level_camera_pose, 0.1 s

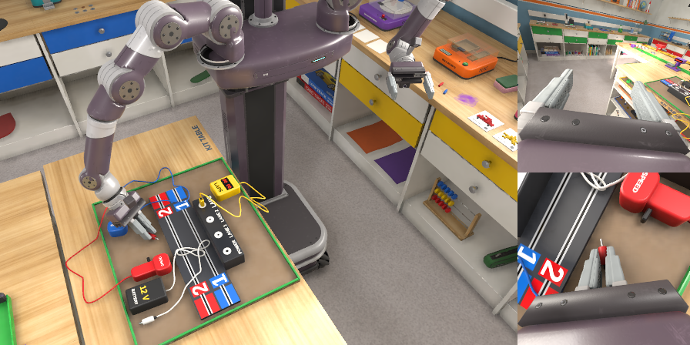R -337 1007 720, 52 82 -25, -45 1 -89, 13. L 434 763 1031, -3 7 -100, -100 2 3, 94. Base. Camera 1034, -1 73 69, 100 2 0
R416752430552582475455501411013 L609691508497507400400502503094 B500500500

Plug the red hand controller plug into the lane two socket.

R416745430551583478457503410000 L608691508
